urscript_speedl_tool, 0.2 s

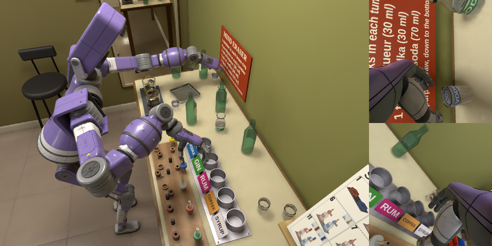R 1 754 588, 2 90 -43, 100 1 7, 64, tips 15 7 124, 21 87 125, 4 86 125, -13 87 121. L 161 857 1398, 28 72 63, -91 0 41, 56, tips 15 -11 125, 23 -82 126, 6 -82 125, -10 -40 66. Base. Camera 956, -3 69 73, 100 4 0

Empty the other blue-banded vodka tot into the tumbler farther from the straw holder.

speedl(in_tool([0.000, 0.000, 0.000, 0.00, 0.00, 0.00]), a=5) # right
rq_move(83) # right
set_thumb([0.000, 0.000, 0.000]) # right
set_index([0.000, 0.000, 0.000]) # right
set_middle([0.000, 0.000, 0.000]) # right
set_ring([0.000, 0.000, 0.000]) # right
speedl(in_tool([0.000, 0.000, 0.000, 0.00, 0.00, 0.00]), a=5) # left
rq_move(107) # left
set_thumb([0.000, 0.000, 0.000]) # left
set_index([0.000, 0.000, 0.000]) # left
set_middle([0.000, 0.000, 0.000]) # left
set_ring([0.000, 0.000, 0.000]) # left
set_base([0.000, 0.000, 0.00])
